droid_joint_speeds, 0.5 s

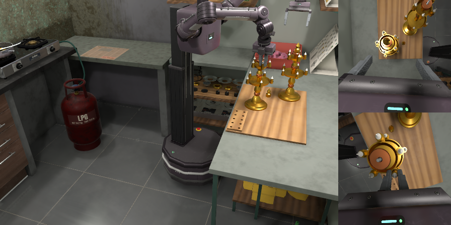R joints 127 30 -118 95 -69 35 -114, 513 -110 1086, 0 17 -98, 100 -1 0, 15. L joints 143 29 -134 71 -73 61 -130, 569 207 1235, 6 -35 -93, -99 -17 0, 110. Torso joints 736. Base. Camera 1072 -1711 1763, -52 68 -51, 81 59 -4

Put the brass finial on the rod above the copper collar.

[-0.02, 0.00, 0.00, 0.01, 0.01, -0.02, 0.01, 0.73, 0.00, 0.00, 0.00, 0.00, 0.00, 0.00, 0.00, 0.00, 0.000, 0.000, 0.000, 0.000]
